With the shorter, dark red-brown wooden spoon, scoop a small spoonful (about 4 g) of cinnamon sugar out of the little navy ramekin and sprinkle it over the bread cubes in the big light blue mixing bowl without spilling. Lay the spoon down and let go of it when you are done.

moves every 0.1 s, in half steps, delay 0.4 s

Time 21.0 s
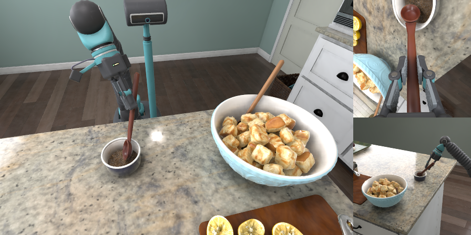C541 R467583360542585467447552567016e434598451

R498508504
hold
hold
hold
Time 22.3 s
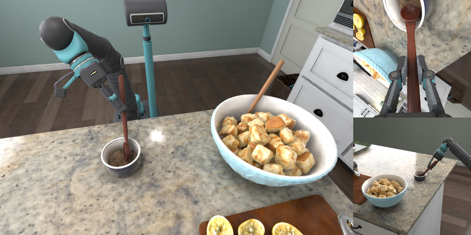C541 R460586360557578473457556570016e428597454

R503510488490500524500
R508512488490500524500
R526504497491500522500
R543492503494500517500
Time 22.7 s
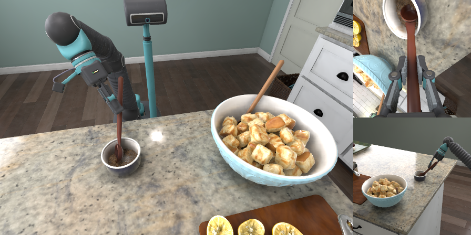C541 R458587360546583468450554568016e429597456

R547484500499500502500
R538486494505500485500
R522494491510500474500
R509500491511500472500
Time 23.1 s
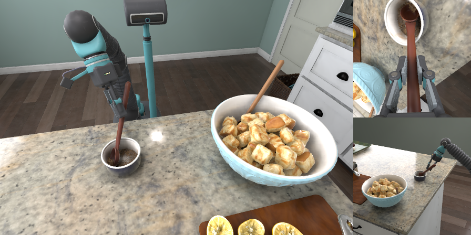C541 R462589358531587463441549564016e432597455

R498506490507500481500
R493506492
R488504492499500502500
R481504489497500507500
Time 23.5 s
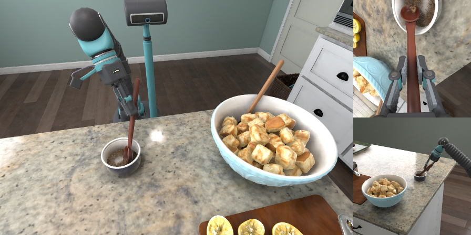C541 R468586357540585466446552567016e434599450

R472504493497500507500
R469502500499500506500
R471502506500500504500
R475504510499500506500
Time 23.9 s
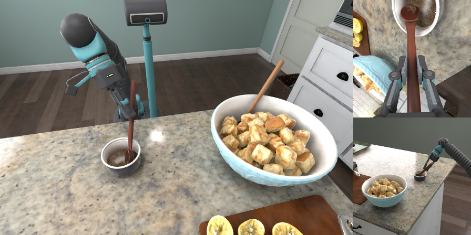C541 R467587355544584468449553567016e432599449

R484508514495502515500
R498510513491502522500
R522502515492500521500
R539492512496500513500
